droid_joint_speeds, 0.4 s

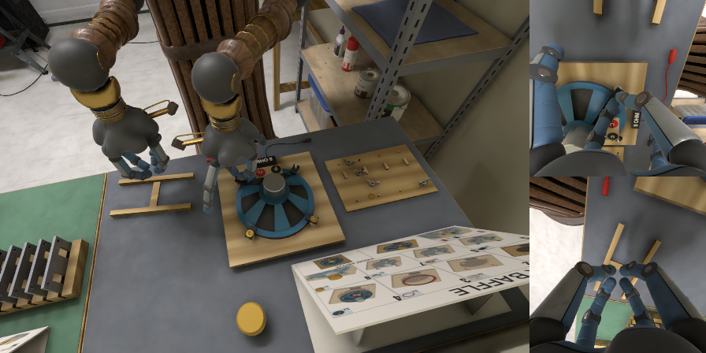R joints 9 -19 4 120 1 -101 28, 382 -313 103, 0 0 -100, 76 -64 0, 17, tips 0 -18 179, 18 0 179, 0 18 178, -18 0 179. L joints -29 9 -15 88 2 -97 79, 471 -112 72, 0 0 -100, -82 -57 0, 0, tips 0 8 179, 121 0 174, 0 -9 179, -124 0 174. Torso joints 623. Base. Camera 860 -173 621, -53 18 -83, 39 92 -4

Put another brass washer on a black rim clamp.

[0.00, 0.00, 0.00, 0.00, 0.00, 0.00, 0.00, 0.92, 0.000, 0.000, 0.000, 0.000, 0.000, 0.000, 0.000, 0.000, 0.000, 0.000, 0.000, 0.000, 0.00, 0.00, 0.00, -0.05, 0.00, 0.05, 0.00, 1.00, 0.000, 0.000, 0.000, 0.000, 0.000, 0.000, 0.000, 0.000, 0.000, 0.000, 0.000, 0.000, 0.000, 0.000, 0.000, 0.000]
